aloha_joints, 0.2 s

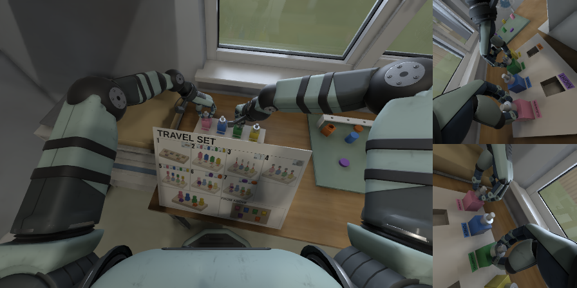R joints 116 19 45 98 36 14 -25, 573 -95 854, 0 0 -100, 98 20 0, 17, tips 11 22 104, 20 53 106, 6 50 105, -9 34 50. L joints 107 3 14 55 -29 -40 -57, 613 42 854, 0 0 -100, -20 98 0, 17, tips 13 -24 104, 20 -52 105, 5 -56 105, -8 -34 49. Torso joints 679. Base. Head 0 57. Camera 125 0 1399, 54 0 -84, 0 -100 0
[1.862, 0.045, 0.248, 0.953, -0.508, -0.699, -0.988, 0.21, 0.013, -0.024, 0.104, 0.020, -0.052, 0.105, 0.005, -0.056, 0.105, -0.008, -0.034, 0.049, 2.022, 0.331, 0.786, 1.708, 0.626, 0.248, -0.439, 0.21, 0.011, 0.022, 0.104, 0.020, 0.053, 0.106, 0.006, 0.050, 0.105, -0.009, 0.034, 0.050, 0.679, 0.000, 0.000, 0.000, 0.000, 1.000]

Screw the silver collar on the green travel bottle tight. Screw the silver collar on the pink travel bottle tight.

[1.806, 0.065, 0.332, 0.855, -0.468, -0.839, -1.102, 0.19, 0.013, -0.024, 0.104, 0.020, -0.052, 0.105, 0.005, -0.056, 0.105, -0.008, -0.034, 0.050, 2.018, 0.292, 0.808, 1.706, 0.723, 0.287, -0.285, 0.18, 0.011, 0.022, 0.104, 0.020, 0.053, 0.106, 0.006, 0.050, 0.105, -0.009, 0.034, 0.051, 0.679, 0.000, 0.000, 0.000, -0.001, 1.000]
